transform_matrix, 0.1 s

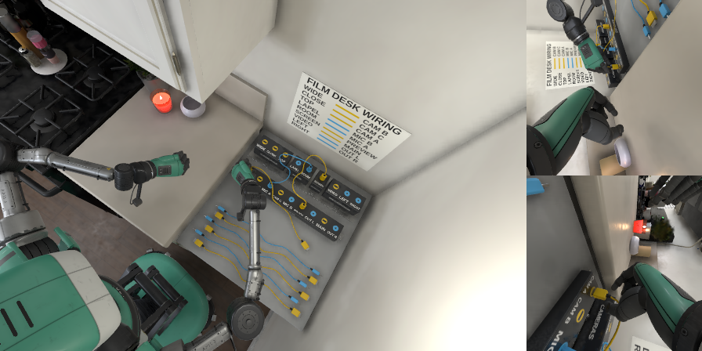R 722 11 78, 73 12 -67, -15 99 0, 13, tips 15 27 124, 15 67 125, 7 43 71, -10 40 62, -22 40 56. L 557 198 134, 60 44 -67, -58 81 0, 10, tips 15 -29 124, 15 -64 125, 7 -44 74, -10 -40 66, -21 -39 60. Base. Camera 415 -231 1028, 32 18 -93, 67 -74 8
right matrix: -0.661 -0.154 0.734 0.722 -0.102 0.988 0.115 0.011 -0.743 0.001 -0.669 0.078; gripper: 0.013; thumb: 0.015 0.027 0.124; index: 0.015 0.067 0.125; middle: 0.007 0.043 0.071; ring: -0.010 0.040 0.062; little: -0.022 0.040 0.056
left matrix: -0.543 -0.585 0.603 0.557 -0.387 0.811 0.439 0.198 -0.746 0.005 -0.666 0.134; gripper: 0.010; thumb: 0.015 -0.029 0.124; index: 0.015 -0.064 0.125; middle: 0.007 -0.044 0.074; ring: -0.010 -0.040 0.066; little: -0.021 -0.039 0.060
base: 0.000 0.000 0.000

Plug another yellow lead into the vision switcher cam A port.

right matrix: -0.661 -0.153 0.735 0.722 -0.102 0.988 0.115 0.010 -0.744 0.001 -0.669 0.078; thumb: 0.016 0.028 0.123; middle: 0.006 0.043 0.074; ring: -0.010 0.041 0.064; little: -0.021 0.039 0.059
left matrix: -0.543 -0.585 0.603 0.557 -0.386 0.811 0.439 0.198 -0.746 0.005 -0.666 0.134; gripper: 0.009; thumb: 0.015 -0.030 0.124; index: 0.014 -0.064 0.125; middle: 0.006 -0.043 0.074; ring: -0.010 -0.040 0.065
